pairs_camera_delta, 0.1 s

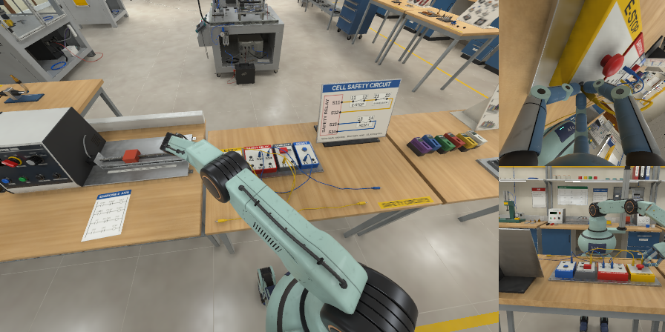R -122 2 803, 70 34 63, 71 -48 -52, 8, tips 0 -11 143, 11 5 144, -11 5 144. Base. Camera 716, 0 -58 -81

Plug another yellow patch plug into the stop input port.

position x=+0 y=-1 z=+0 rotation rx=-0.2 ry=-1.0 rz=+0.7 grip=+19 thumb thumb_x=+0 thumb_y=-11 thumb_z=+4 index index_x=+8 index_y=+7 index_z=+3 middle middle_x=-8 middle_y=+6 middle_z=+3 | base forward=+0 left=+0 turn_left=+0.0
